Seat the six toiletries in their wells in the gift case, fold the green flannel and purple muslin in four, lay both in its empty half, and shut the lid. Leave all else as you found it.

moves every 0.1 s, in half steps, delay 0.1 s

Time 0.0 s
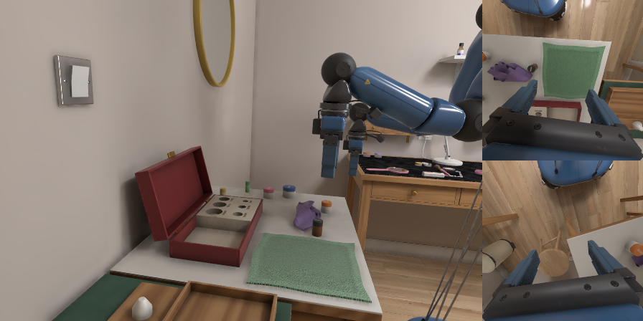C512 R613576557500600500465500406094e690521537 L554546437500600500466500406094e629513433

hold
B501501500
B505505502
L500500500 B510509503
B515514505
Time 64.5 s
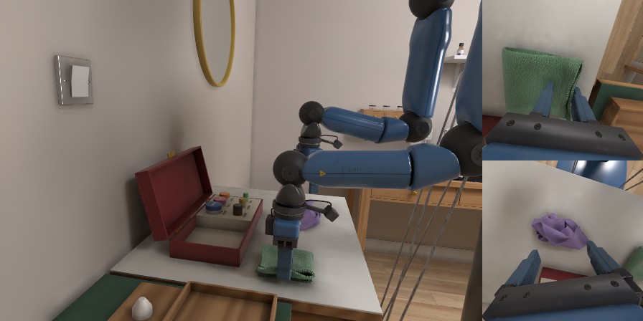C512 R554574495499600501524501403090e633523497 L526596411500600501475501403036e603523393

R513514486512454521500 L500434510519528514500
R514514484511448523473 L501448513528542520518
R514514484513446525500 L501460515532546523500
R514514484513446525472 L501468516531546525508
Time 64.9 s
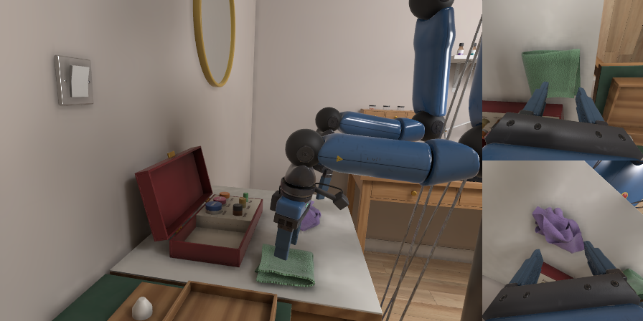C512 R556577492482598506556515418073e644522498 L526583413490598519451512414054e610523391

R512516484513446525500 L503470515531546525500
R512516482513444525490 L503470515532546523508
R512514480513446525500 L503470517532548523500
R512514480513446525490 L505470515532548523508
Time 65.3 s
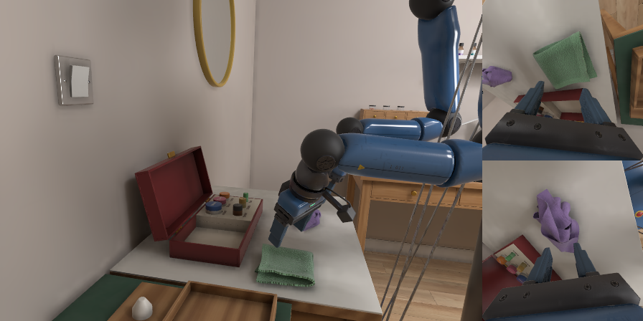C512 R559581488461592504579536450042e658519502 L527576417485587546422518440070e616523391

R514516481513446525500 L505468513532546523500
R514518483513448523500 L507468514531546525508
R509522486512454521500 L509468514531548525500
R504528491510460519500 L510470512530546523504
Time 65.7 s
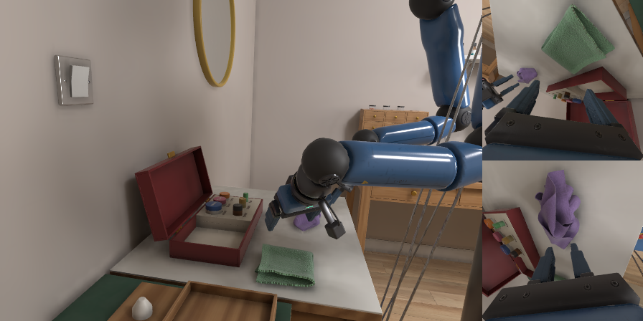C512 R562585484445583494583554489032e668515505 L528569420491571570404512476086e613523392

R501532496509464516500 L506474509527538518500
R500536498507466514497 L505480507521530515500
R500536498507468514500 L503490503510516508500
R498532498507472514500 L502496500
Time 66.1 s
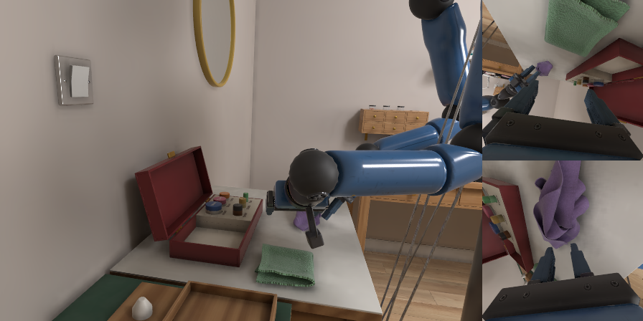C512 R562592483439577483576563514032e671514502 L530564422503556583400500504090e606523391

R500518500504484509500 L502500500500500500500
R500504502502494502500
R500500500
hold
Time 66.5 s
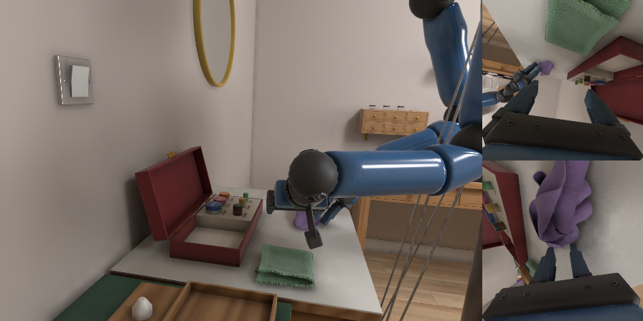C512 R562596483437574479571567523029e670515498 L530564422503556583400500504090e606523391

hold
hold
R489502496
R477504493
R475504493
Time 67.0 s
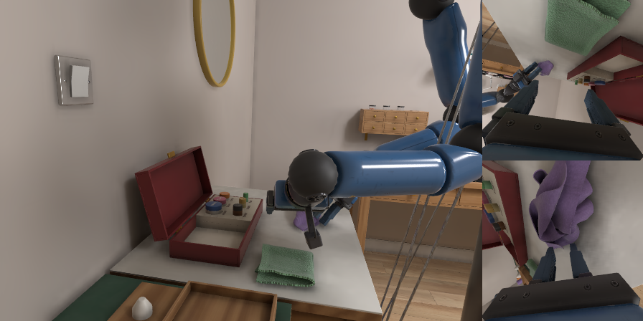C512 R561596482437574479571567523029e669515498 L530564422503556583400500504090e606523391

R479502492
R487498495
hold
hold
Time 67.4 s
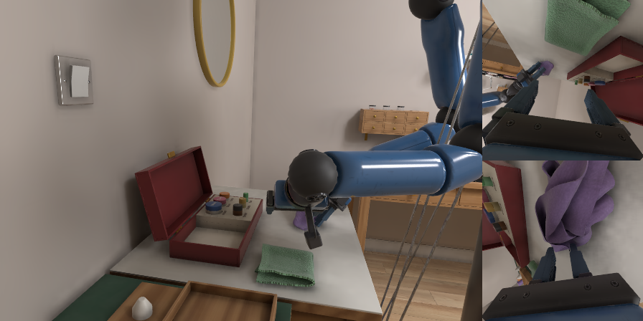C512 R556596481437575479571567523029e665517499 L530564422503556583400500504090e606523391

R500500500500500500470
hold
hold
hold
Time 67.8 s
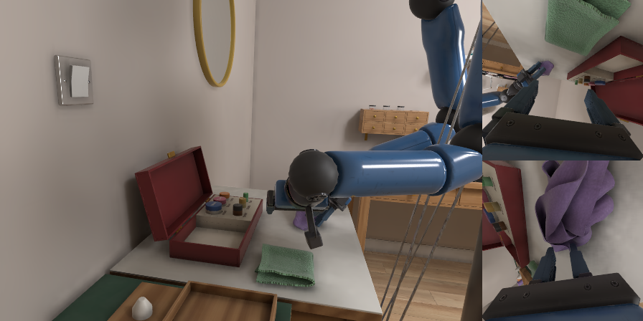C512 R557596481437575479571567523029e665517499 L530564422503556583400500504090e606523391

hold
hold
hold
hold
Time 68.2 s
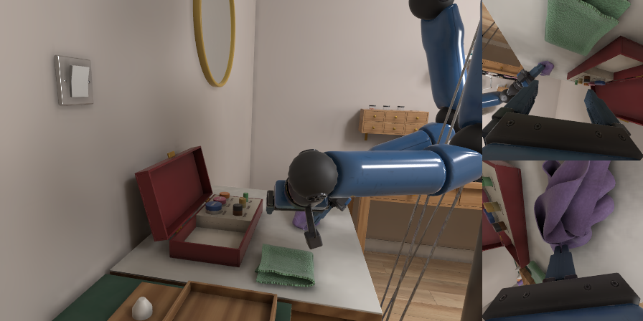C512 R556596481437575479571567523001e665517499 L530564422503556583400500504090e606523391

hold
hold
R492468507500512502500 L502498511
R485434515502526502500 L505498524
R481414523503534503500 L506500532
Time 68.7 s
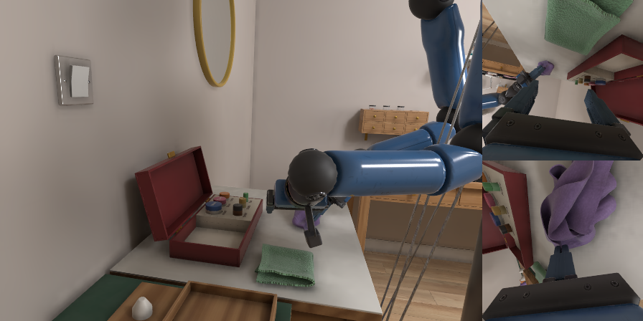C512 R555591482435574483572567519001e666517500 L530564424503556583400500504090e606523391

R476406528501540506500 L507500536
R473402529501544506500 L508498539
R473400529501544504500 L507498542
R474400527503544505500 L507500544
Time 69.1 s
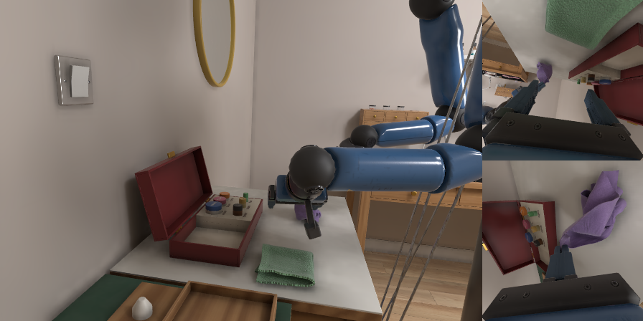C512 R550571488431572504572569498001e668516505 L532564432503556583400500504090e608523391

R474402527503544507500 L507500542
R473402529501544506500 L507500542
R473402529501544504500 L507500544
R474404527503546505500 L507498542
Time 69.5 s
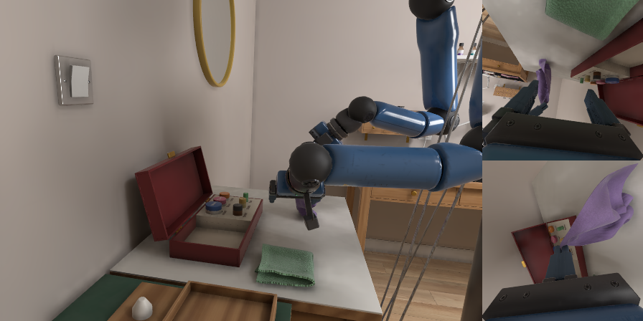C512 R545549494433569528565572476001e660518507 L533564442503556583400500504090e611523391

R474404527503546505500 L508498540
R473404529501546504500 L507500536
R474406527501546504500 L504500529
R479422522503538505500 L503500523
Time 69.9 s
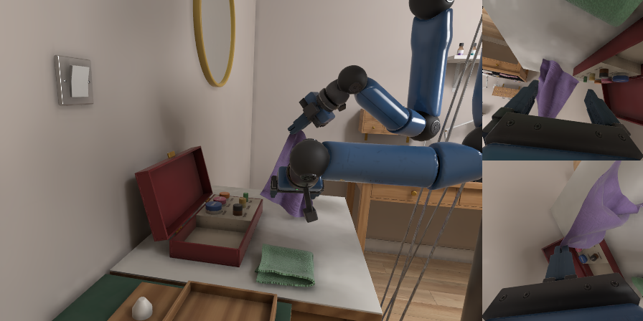C512 R539527501444566550550575456001e641522500 L535564450503556583400500504090e612523391

R484440517503530503500 L502500519
R490466510502516500500
R497490503500506500500 L502498502
hold
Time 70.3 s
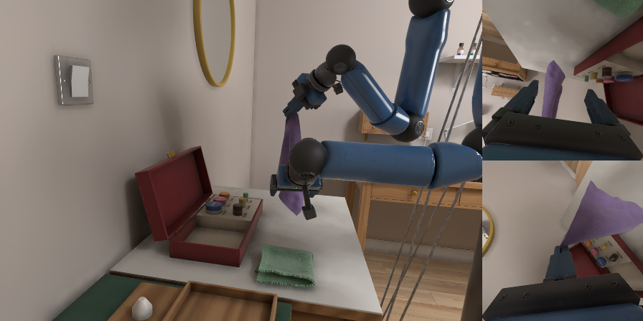C512 R536516504454564561540577449001e625523493 L535564454503556583400500504090e611523391

hold
hold
hold
hold
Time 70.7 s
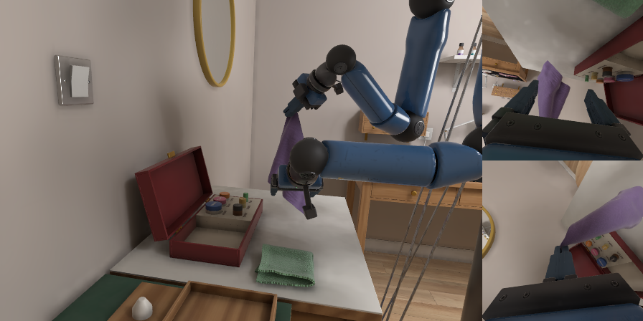C512 R537517504454564561539577449001e625523493 L535564454503556583400500504090e612523391

hold
R500498500
hold
hold
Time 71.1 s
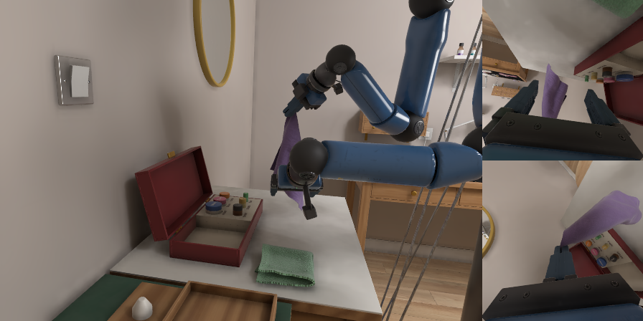C512 R536516504454564561539577449001e625523493 L535564454503556583400500504090e612523391

R500500500
hold
hold
hold
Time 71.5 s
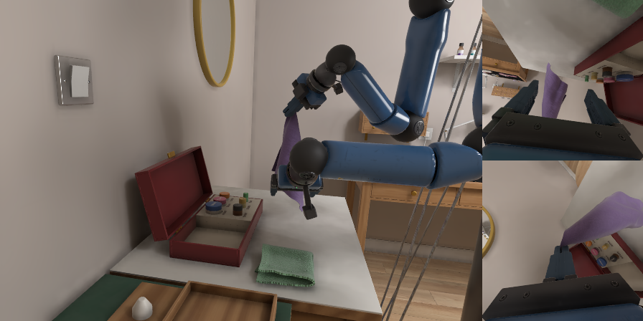C512 R536516504454564561539577449001e625523493 L535564454503556583400500504090e612523391

hold
hold
hold
hold
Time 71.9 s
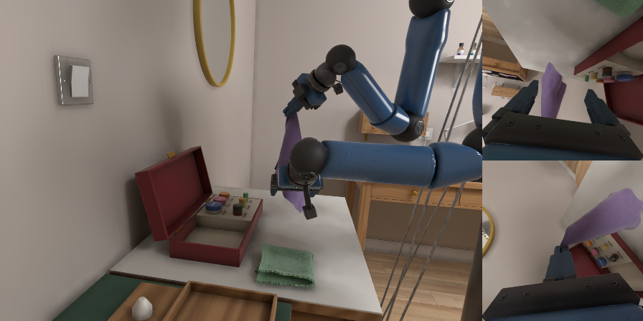C512 R536516504454564561539577449001e625523493 L535564454503556583400500504090e612523391

hold
hold
hold
hold
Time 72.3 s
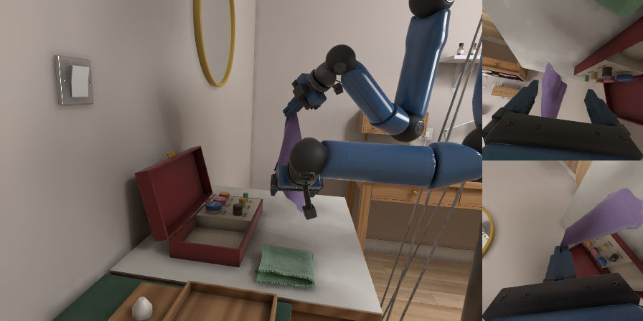C512 R536517504454564561539577449001e625523493 L535564454503556583400500504090e612523391

hold
hold
hold
hold
